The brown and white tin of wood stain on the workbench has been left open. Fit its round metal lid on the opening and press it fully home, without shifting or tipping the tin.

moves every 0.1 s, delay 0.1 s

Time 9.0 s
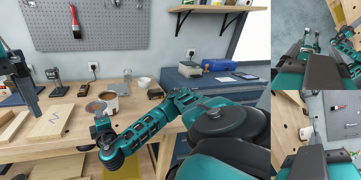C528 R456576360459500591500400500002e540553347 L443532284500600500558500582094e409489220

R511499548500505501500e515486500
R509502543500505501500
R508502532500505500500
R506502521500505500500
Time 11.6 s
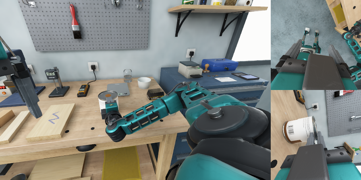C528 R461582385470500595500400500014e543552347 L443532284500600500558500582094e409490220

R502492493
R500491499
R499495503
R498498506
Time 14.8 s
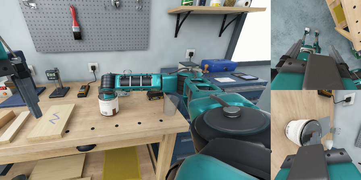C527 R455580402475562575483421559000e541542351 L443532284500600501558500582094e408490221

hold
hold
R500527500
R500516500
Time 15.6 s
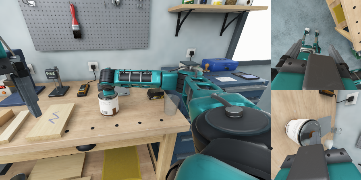C528 R456574399478567571480425563004e541539349 L443532284500600500558500582094e409489219

R507463478499500500540
R508471472500500500540
R508478474500500500540
R507484479500500500540
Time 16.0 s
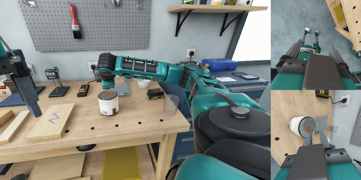C528 R459560389477567571480426564040e544536349 L443532284500600500558500582094e409489220

R504492489500500500540
R501498497500500500540
R500500500500500500536
hold
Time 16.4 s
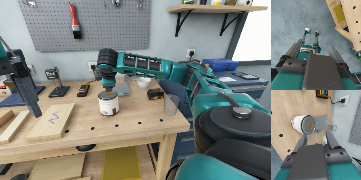C528 R460558386477567571480425564076e545535349 L443532284500600500558500582094e409489220

hold
hold
hold
hold
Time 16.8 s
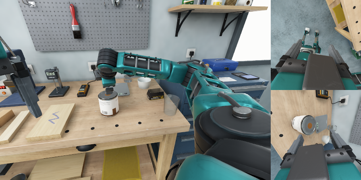C528 R460558386477567571480425564094e545535349 L443532284500600500558500582094e409489220

hold
hold
hold
hold
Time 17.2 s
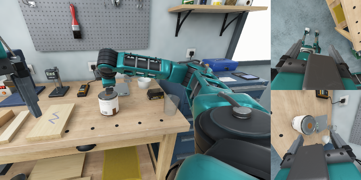C528 R460558386477567571480425564094e545535349 L443532284500600500558500582094e409489220

hold
hold
hold
hold
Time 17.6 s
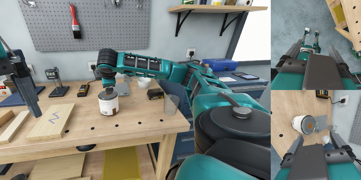C528 R460558386477567571480425564094e545535349 L443532284500600500558500582094e409489220

done
